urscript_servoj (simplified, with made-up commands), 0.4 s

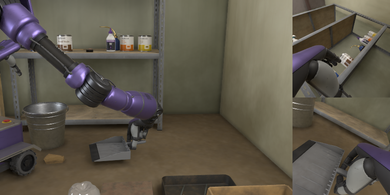R joints 40 49 -21 63 96 -61 -61, 711 -635 63, -19 19 -96, 76 65 -2, 3, tips 29 61 195, 31 103 196, 11 79 109, -18 75 98, -39 73 89. L joints 1 0 -43 143 -69 -35 23, 635 93 561, 86 13 -50, -51 27 -82, 168, tips 26 19 216, 37 -183 218, 7 -183 219, -22 -184 213, -49 -181 180. Torso joints 20. Camera -682 -1417 774, 87 42 -24, 44 -90 1
right: servoj([0.7028, 0.8503, -0.3621, 1.1039, 1.6684, -1.0697, -1.0584])
right: rq_move(250)
right: set_thumb([0.029, 0.061, 0.195])
right: set_index([0.031, 0.103, 0.196])
right: set_middle([0.011, 0.079, 0.109])
right: set_ring([-0.018, 0.075, 0.098])
right: set_little([-0.039, 0.073, 0.089])
left: servoj([0.0249, 0.0035, -0.7456, 2.4886, -1.2037, -0.6109, 0.4006])
left: rq_move(0)
left: set_thumb([0.026, 0.019, 0.216])
left: set_index([0.037, -0.183, 0.218])
left: set_middle([0.007, -0.183, 0.219])
left: set_ring([-0.022, -0.184, 0.213])
left: set_little([-0.049, -0.181, 0.180])
set_torso([0.020])

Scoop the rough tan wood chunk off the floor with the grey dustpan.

right: servoj([0.4292, 0.9570, -0.2540, 1.3575, 1.7134, -0.8632, -0.8617])
right: rq_move(255)
right: set_thumb([0.032, 0.081, 0.187])
right: set_index([0.035, 0.083, 0.187])
right: set_ring([-0.018, 0.076, 0.097])
right: set_little([-0.038, 0.073, 0.089])
left: servoj([0.0238, 0.0039, -0.7463, 2.4899, -1.2041, -0.6109, 0.4006])
left: set_thumb([0.026, 0.018, 0.216])
left: set_index([0.037, -0.182, 0.218])
